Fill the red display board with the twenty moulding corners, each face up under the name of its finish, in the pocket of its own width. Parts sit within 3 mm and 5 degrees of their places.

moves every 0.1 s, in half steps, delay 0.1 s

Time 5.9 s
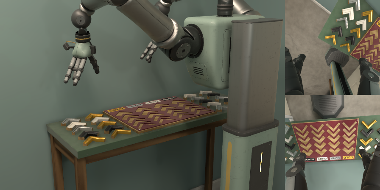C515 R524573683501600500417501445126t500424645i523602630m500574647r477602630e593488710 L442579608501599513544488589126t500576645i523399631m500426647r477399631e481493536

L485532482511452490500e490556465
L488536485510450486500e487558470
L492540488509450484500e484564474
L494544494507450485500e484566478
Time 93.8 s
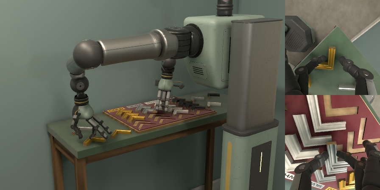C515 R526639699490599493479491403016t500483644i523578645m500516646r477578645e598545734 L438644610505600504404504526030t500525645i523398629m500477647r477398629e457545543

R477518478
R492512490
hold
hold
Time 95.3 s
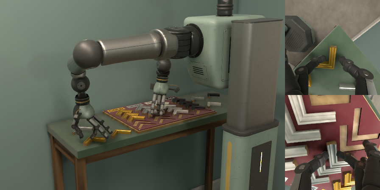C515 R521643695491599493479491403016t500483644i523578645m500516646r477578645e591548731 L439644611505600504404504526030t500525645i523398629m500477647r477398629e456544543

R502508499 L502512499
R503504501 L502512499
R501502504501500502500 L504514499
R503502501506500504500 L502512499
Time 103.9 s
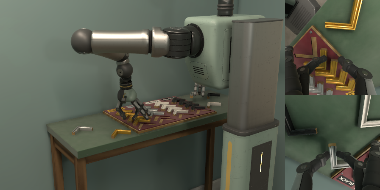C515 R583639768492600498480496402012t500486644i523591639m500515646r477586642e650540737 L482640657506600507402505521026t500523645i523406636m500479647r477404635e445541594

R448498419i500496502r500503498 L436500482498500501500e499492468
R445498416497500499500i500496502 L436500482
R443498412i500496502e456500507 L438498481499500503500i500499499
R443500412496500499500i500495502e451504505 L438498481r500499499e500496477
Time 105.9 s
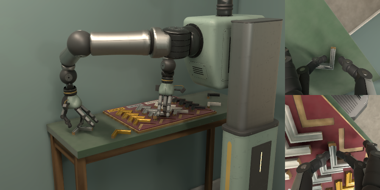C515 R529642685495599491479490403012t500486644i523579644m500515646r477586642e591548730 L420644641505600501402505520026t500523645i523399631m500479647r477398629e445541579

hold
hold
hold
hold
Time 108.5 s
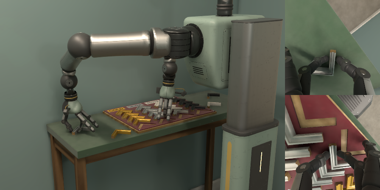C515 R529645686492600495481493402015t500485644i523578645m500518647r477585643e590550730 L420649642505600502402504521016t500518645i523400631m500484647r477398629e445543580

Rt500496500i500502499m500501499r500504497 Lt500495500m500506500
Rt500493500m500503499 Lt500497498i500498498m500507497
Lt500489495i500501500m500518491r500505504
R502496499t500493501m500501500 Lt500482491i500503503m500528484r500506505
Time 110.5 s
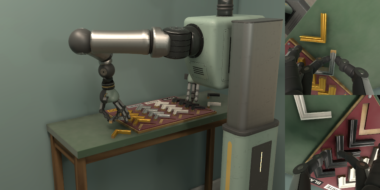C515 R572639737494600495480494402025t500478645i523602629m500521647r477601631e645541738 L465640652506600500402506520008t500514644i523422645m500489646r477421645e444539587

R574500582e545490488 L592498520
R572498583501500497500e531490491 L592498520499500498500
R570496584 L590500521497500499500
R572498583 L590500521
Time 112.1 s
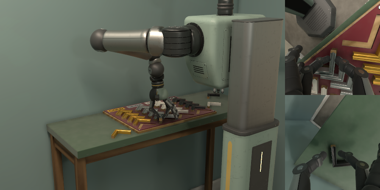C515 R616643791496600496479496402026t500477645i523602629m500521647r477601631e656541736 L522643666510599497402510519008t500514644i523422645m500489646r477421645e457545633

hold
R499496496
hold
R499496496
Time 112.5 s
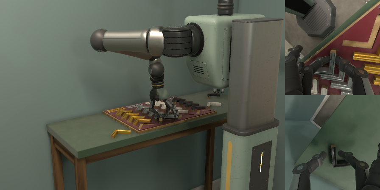C515 R616643791496600496479496402026t500477645i523602629m500521647r477601631e656541736 L522643667510599497402510519008t500514644i523422645m500489646r477421645e457545633

hold
hold
R490502495 L497502497
R482508496 L495506498502502499500
R484510497 L497510497
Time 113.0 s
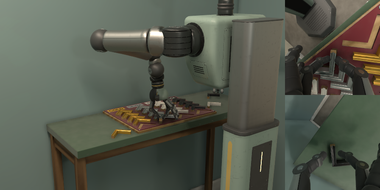C515 R615643790496600496479496402026t500477645i523602629m500521647r477601631e656541736 L522643666510599497402510519008t500514644i523422645m500489646r477421645e457545632

R495510498 L497510497
R501510497 L497506499
R501512497 L498502501503500501500
R499512496 L501504497508500506500
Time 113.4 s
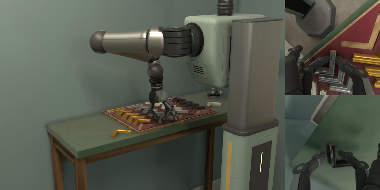C515 R614646791496600496479496402026t500477645i523602629m500521647r477601631e654543736 L521645667510599498403510520008t500514644i523422645m500489646r477421645e457547632

R499508496 L502506493513500508500
L502504493
hold
hold
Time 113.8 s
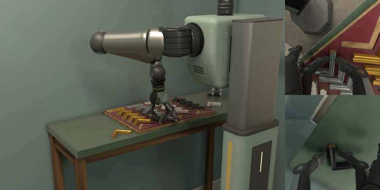C515 R614648790496600496479496402026t500477645i523602629m500521647r477601631e653544736 L521646666506600504402505521007t500514644i523422645m500489646r477421645e457547632

R499498498t500502500m500498500r500502498 Lt500485494m500523489r500501500
R499500498501500502500t500505500m500494500 Lt500495498m500508497
Rt500505500 L499498498t500501500m500500501r500499500
Rt500505500m500494500 Lm500500499r500499500
Rt500505500m500494500 L499500498t500501500m500500499
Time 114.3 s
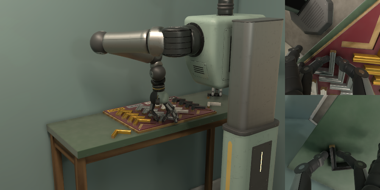C515 R614648791495600497479496402017t500481645i523602629m500516647r477600632e654544736 L521646666506600504402505521011t500515644i523422645m500487647r477421645e457547632

Rt500505500m500494500 Lt500501500m500500499
Rt500505500m500494500 Lt500503500m500498500
Rt500507497i500498502m500488495r500502498 Lt500505500m500497500
Rt500515493i500495504m500477487r500499501 L499496498t500505500
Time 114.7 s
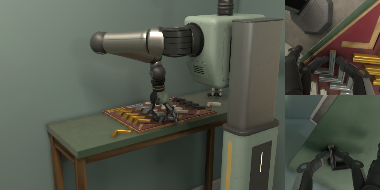C515 R614648791495600497479496402011t500484646i523602629m500512648r477600632e654544736 L521646666506600504402505521014t500516644i523422645m500485647r477421645e457547632

R501494496t500521489i500494505m500469480r500496504 L499492496t500505500
R501478496i500494505m500470482r500494505 L490476491t500502501i500493497m500498500r500493496
R498462494t500521490i500494505m500469482r500493505 L479464482i500487493r500487492
R493454481i500493505r500494504 L465472474i500486492r500486492e477474459
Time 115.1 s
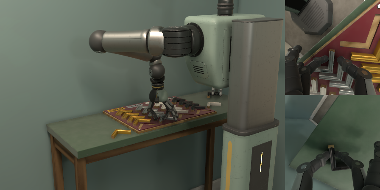C515 R614645791495600497479496402008t500486644i523596635m500511646r477595636e655543736 L520642665506600504402505521021t500521644i523419643m500482647r477418643e456546631

R487458464498500501500i500493504r500495503e517480494 L455486467i500487491r500485490e476480449
R479472442i500493504r500494503e525484491 L446494462498500501500i500489492r500489492
R472486421497500499500i500493504r500494504e526490491 L440498457i500492494
R470496404i500493504r500493504 L440500456r500496496
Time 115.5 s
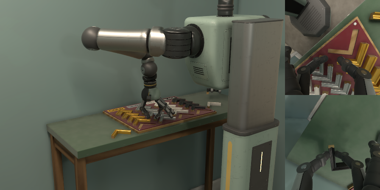C515 R610638781495600496479495402008t500486645i523587640m500511647r477587641e660539734 L510640659506600503402505521021t500521645i523403633m500482647r477401633e450541619

R465498396497500499500i500493504 L438500456499500503500i500496497
R463498396496500499500i500494503r500498501 L439498458r500497497
R465500396r500498500 L439500458r500498498
R466500398496500499500 L440500457i500499499
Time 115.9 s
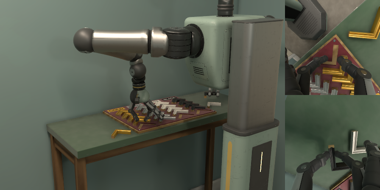C515 R603638759496600494479493402008t500486645i523579644m500511647r477582644e666539732 L496640650505600503402505521021t500521645i523398630m500482647r477401632e446541601

R465498396r500498501e492498503 L440498457
R465498396496500499500i500499500r500498501 L439498458499500503500
R465498396 L439500458r500497498
R464500398496500499500 L441500459
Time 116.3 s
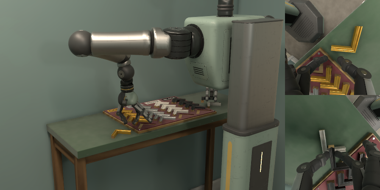C515 R596638737497600492479492403008t500486645i523578645m500511647r477579645e665540732 L483640641505600502402504521021t500520645i523398629m500481647r477402633e445541583

R466500398 L441500459r500496496
R469502405496500499500 L446502462498500501500r500497497e510496445
R473506418 L455504467
R482512443 L467514478
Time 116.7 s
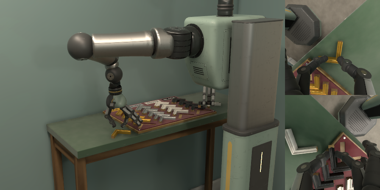C515 R589639716498599490479490403008t500486645i523578645m500511647r477578645e658541735 L471640632505600501402505521021t500520645i523397629m500481647r477398630e447542568

R492518465 L480522486
R497512484 L493514492
R500504494498500501500
L504498499501500502500
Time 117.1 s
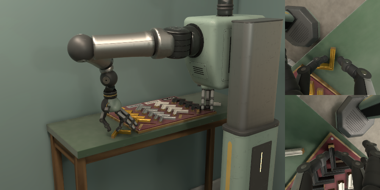C515 R587642709499599489479489403008t500486645i523578645m500511647r477578645e652543737 L467644630505600501402504521021t500520645i523397629m500482647r477398629e448543564

hold
hold
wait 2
R503500501
hold
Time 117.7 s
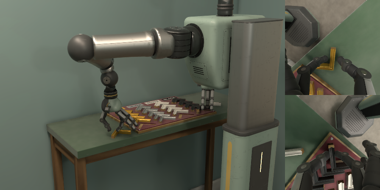C515 R587642709498599489479489403008t500486645i523578645m500511647r477578645e653543737 L467644630504600501402504521021t500520645i523397629m500482647r477398629e448543564

hold
hold
R502504499502502499500 L501502502
R504508499501504497500 L501506502
R503510497 L503510501
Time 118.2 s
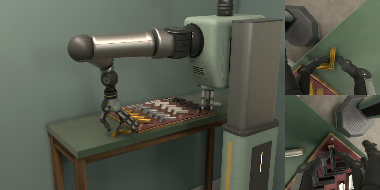C515 R587643709499599490478490403008t500486645i523578645m500511647r477578645e652544737 L467644630504600501402504521021t500520645i523397629m500482647r477398629e448543564

R502508499 L502512499
R501506502501500502500 L501514497
R501502502503500503500 L502514499
R501504497508500506500 L502512499
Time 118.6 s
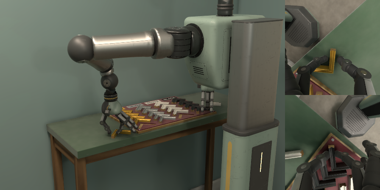C515 R587645710499599490477490403008t500486645i523578645m500511647r477578645e652545737 L467647630504600501402504521021t500520645i523397629m500482647r477398629e447543565

R502506495512500509500 L502508499
R503504497508500506500 L502504499
hold
hold
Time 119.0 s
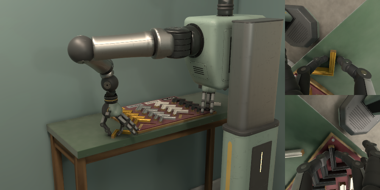C515 R587645709495600496478495403008t500486644i523578645m500511647r477578645e654546736 L467649630504600501402504521021t500520645i523397629m500481647r477398629e447544566

L500498500
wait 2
Rt500510496m500483493 L502496499t500497500m500503500
R503502497t500501500m500499500 L502496499502500499500t500495500m500505500
Rt500499500m500500499 Lm500505500
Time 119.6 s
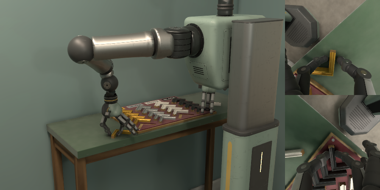C515 R587645709495600496478495403008t500486644i523578645m500511647r477578645e653546736 L467649630504600501402504521020t500520645i523397629m500482647r477398629e447544566

Rt500499500m500500499 Lt500495500m500505500
R502502499t500499500m500499499 Lt500495500m500505500
Rt500498500m500500499 Lt500499500m500502500
Rt500494500i500502499m500504499r500502499 Lt500493497i500503503m500513494r500502502
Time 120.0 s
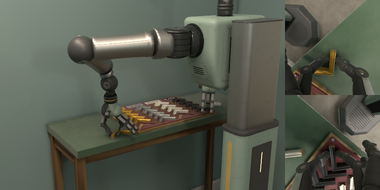C515 R587645709495600496478495403012t500485644i523578645m500514647r477578645e653546736 L467649630505600502402504521011t500515645i523397629m500487647r477398629e447544565

Rt500491501i500512494m500506500r500512493 Lt500485492i500505504m500524487r500506505
R502498499t500490501i500514492m500505500r500516491 Lt500480490i500506505m500530483r500506505
R502492499t500491501i500516490m500502500r500516490e498492501 L502496499i500506505r500506505
R502478499t500493501i500514490r500513491e503484501 L502480499t500481491i500506505r500506505
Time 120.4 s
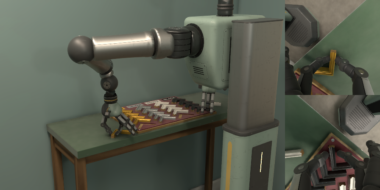C515 R587645709495600496477495403022t500480644i523587640m500519647r477588640e653546736 L467649630505600502402504521008t500514644i523402633m500488646r477402633e447544565

R504464501t500500501i500511492r500509493e506476500 L504462501i500507505r500507505
R511470513t500504500 L515456505i500507504r500507505
R521484529 L529460515499500498500i500507504r500506504
R536494553i500501499 L549476531497500497500i500507504r500506503
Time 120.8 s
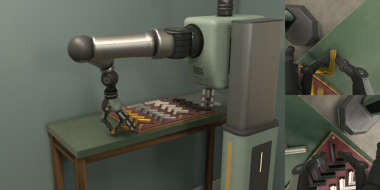C515 R588639711495600496478495403026t500476645i523601630m500519646r477601630e656542736 L468643631504600502402504521008t500514644i523410639m500488646r477410639e448543564

R548498574499498498500r500501499 L567490544497500497500i500507504r500504502e484488580
R555500589501498497500 L577498551497500497500i500507504r500504502e487488602
R558500592 L581500554496500495500i500506503r500505502
R557502584 L576502547496498495500
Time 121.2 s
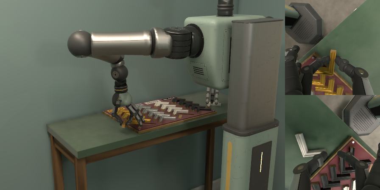C515 R596639726496600496478495402023t500479645i523602629m500519646r477602629e668541731 L481640639507600500402506521008t500514644i523418643m500488646r477415642e445540580

R549506572502498499500 L567504540i500503501r500504502
R534514549501498497500 L546512528499500496500
R521520531 L528516518
R508514512 L513512506
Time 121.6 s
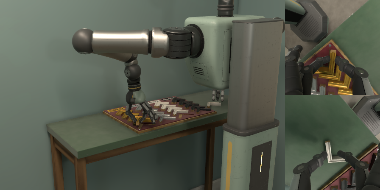C515 R607641742496600496479495402023t500479645i523602629m500519646r477603629e675542727 L495641649509600498402509520008t500514644i523422645m500488646r477420644e445542598

hold
hold
hold
hold
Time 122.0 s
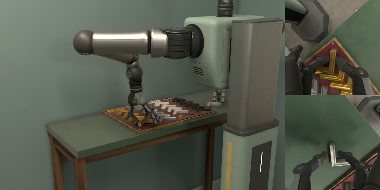C515 R608643743497600496479495402023t500479645i523602629m500519646r477603629e675543727 L496643650510599498402510520008t500514644i523423645m500488646r477421645e445543600

hold
R497498499 L497500499
hold
L499500496
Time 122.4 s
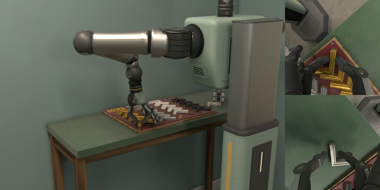C515 R607643743496600496479495402023t500479645i523602629m500519646r477603629e675542727 L496643650510599498402510520008t500514644i523423645m500488646r477421645e445543600

hold
hold
hold
R497506499e492496507 L500506500
R493516498 L500512500497500499500
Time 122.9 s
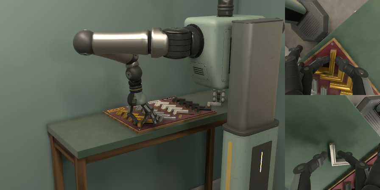C515 R607643743496600496479495402023t500479645i523602629m500519646r477603629e675542727 L496643650510599498402510520008t500514644i523423645m500488646r477421645e445543600

R496518499 L500510500
R499518498500498500500 L500506500503500501500
R501512497 L501504497508500506500
R501508496 L502506495513500508500
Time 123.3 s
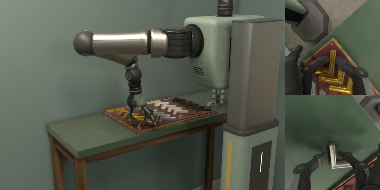C515 R606647744497600496480495402023t500479645i523602629m500519646r477603629e673543728 L496645650510599497402510520008t500514644i523423645m500488646r477421645e445544601

R501504497 L502504495
hold
hold
hold
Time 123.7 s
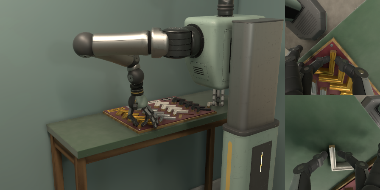C515 R607648743497600496480495402023t500479645i523602629m500519646r477603629e672544729 L496646650506600503402506520008t500514644i523423645m500488646r477421645e445545599

R499498498501500502500t500503500m500497500 Lt500490496m500516493r500501500
Rt500505500m500495500 L499500498t500501500m500501500r500499500
R499498498501500502500 Lm500499500r500499500
Rt500505500m500495500 L499500498t500501500
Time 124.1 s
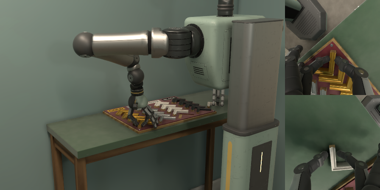C515 R606648743496600496480495402019t500481645i523602629m500517647r477603629e673544728 L496646650506600503402506520009t500514644i523423645m500487647r477421645e445545599

Rt500505500m500495500 Lt500501500m500500499r500501500
Rt500505500m500495500 Lt500502500
Rt500503499m500494498r500499501 Lt500505500m500497499
Rt500511495i500496504m500482491r500495504 L499498498501500502500t500506500
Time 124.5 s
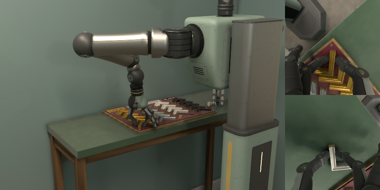C515 R606648744495600496480495402011t500485645i523602629m500513647r477603629e673544728 L496646650507600503402506520012t500515644i523423645m500485646r477421645e445545599

Rt500518491i500494505m500472484r500494505 L499496498t500506500
R499496498t500519490i500494505m500471483r500494505 L501492497t500503501i500495498r500495498
R499480498t500520490i500494505m500470483r500494505 L496476495t500501501i500485492m500499501r500487493
R499462496i500494505r500494505 L489464493i500483491m500499501r500485491
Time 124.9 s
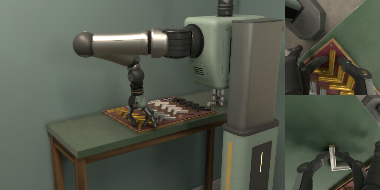C515 R606648744495600496480495402008t500486644i523597634m500512646r477597634e673544728 L496645650506600503402505520020t500521644i523422645m500483646r477420644e445544599

R491456486i500493505r500493505 L481472490i500485490m500499501r500484489
R480460473r500494504 L476484485i500489492r500488491
R461474456497500499500 L471478485i500492494r500492494
R446490443i500496502r500496502e452492526 L467466486e499480460
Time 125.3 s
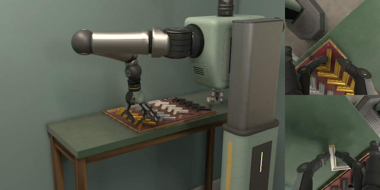C515 R604640741495600497480496402008t500487644i523590639m500512646r477589640e674541728 L492640648506600503402505520022t500521645i523403634m500481647r477402633e445542593

R437498431497500499500e439494530 L467460486i500498498r500498498e497476456
R435498425496500499500i500495503r500496502e430498531 L467460484499500498500i500498498e502480457
R435500423496500499500i500495503r500495502 L469460483r500498498e503484461
R433500424496500499500 L469460483i500497497
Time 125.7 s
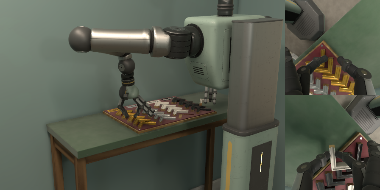C515 R592639727496600494480494402008t500487644i523585642m500512646r477585642e662540734 L485632645507600503402506520022t500521645i523400631m500481647r477399631e445537584

R433498424496500499500i500498501r500495502 L471462485r500497497
R433498424496500499500 L474468488e503484471
R435500423496500499500 L482476491e504482486
R435500425497500499500 L492484494i500496497e502486495
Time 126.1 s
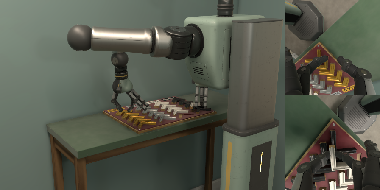C515 R577639711498600491480491402008t500487644i523582644m500512646r477579644e643542739 L479624642507600503402506520022t500521645i523400631m500481647r477400631e446534575

R442502431497500499500i500499500r500499501 L499492496e499492498
R451506441496500499500 L499498498i500498498
R464512458
R481518475i500497501r500499500
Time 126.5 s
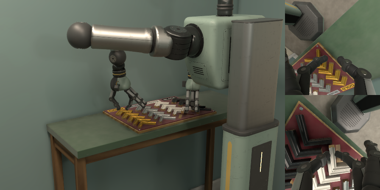C515 R564640696499599489480489403008t500487644i523581644m500512646r477579645e623544740 L477622641507600503402506520022t500521645i523397629m500481647r477400631e446532574

R494510489
R501502497
hold
hold
